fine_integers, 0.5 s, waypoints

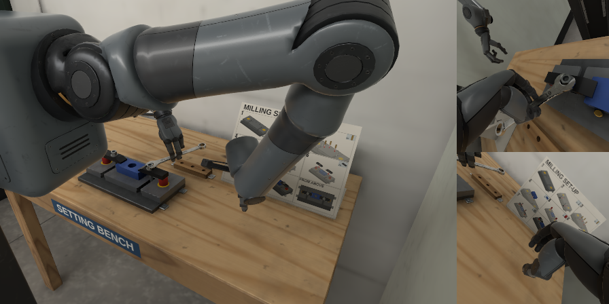R 360 -342 139, 0 0 -100, 100 0 0, 39, tips 17 19 123, 26 75 125, 6 74 125, -13 40 67. L 527 -13 115, 12 -9 -99, 63 78 0, 14, tips 17 -31 123, 25 -61 125, 6 -61 124, -14 -43 56. Base. Camera -250 -511 637, 82 31 -49, 36 -93 2
35992,-34153,13906,22207,22157,-29,3878,1675,1913,12349,2606,7464,12451,560,7417,12488,-1311,4032,6659,52661,-1269,11478,9960,28223,-712,1407,1687,-3063,12313,2479,-6119,12465,560,-6122,12395,-1359,-4305,5602,0,0,0

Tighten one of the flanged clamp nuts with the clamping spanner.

35985,-34129,13919,22184,22124,-1,3900,1686,1918,12352,2574,7525,12440,560,7424,12486,-1335,4036,6512,51900,-2059,11489,11686,27581,-858,0,1864,-4581,11834,2384,-5268,12147,560,-5402,12116,-1343,-4261,5640,16,0,6
